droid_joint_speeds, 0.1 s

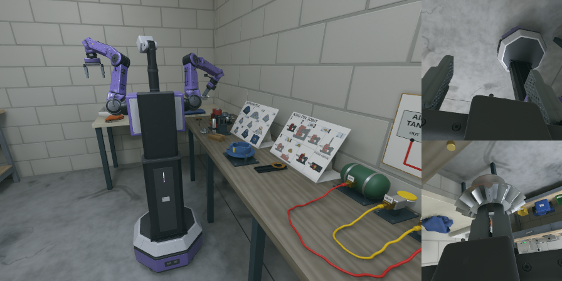R joints 159 -2 -52 101 85 -107 90, 435 -417 317, 29 52 -80, -87 49 0, 8. L joints 162 -16 -53 75 74 -133 6, 416 394 484, 0 0 -100, 0 -100 0, 94. Torso joints 700. Base. Camera -1334 30 556, 91 -26 -34, -27 -96 -1

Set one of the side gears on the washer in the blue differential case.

[-0.15, -0.18, -0.58, 0.27, 0.17, -0.87, -0.67, 0.79, 0.01, -0.02, 0.00, 0.02, 0.00, 0.01, -0.01, 0.00, 0.003, 0.000, 0.000, 0.00]
